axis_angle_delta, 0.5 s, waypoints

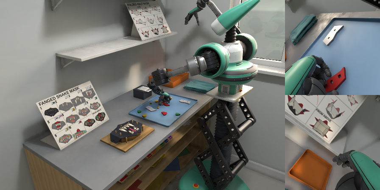R 509 -334 569, 0 0 -100, 99 10 0, 96, tips 15 -12 123, 21 106 124, 4 106 125, -13 107 122, -28 104 102. L 439 94 0, 0 -1 -100, 23 97 -1, 19, tips 17 -23 106, 17 -71 107, 6 -43 74, -10 -40 66, -22 -39 59. Base. Camera -637 1414 827, 65 -65 -40, -71 -70 -2

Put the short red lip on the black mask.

right position: 0.0 0.0 0.0
left position: -0.1 0.1 0.1; rotation: 0.97 0.21 0.09 0.2; gripper: 0.0; thumb: 0.1 -0.9 -0.2; index: 0.2 1.1 -0.3; middle: 0.0 0.0 -0.2; ring: 0.0 0.0 -0.2; little: 0.1 0.0 -0.2
base: 0.0 0.0 0.0
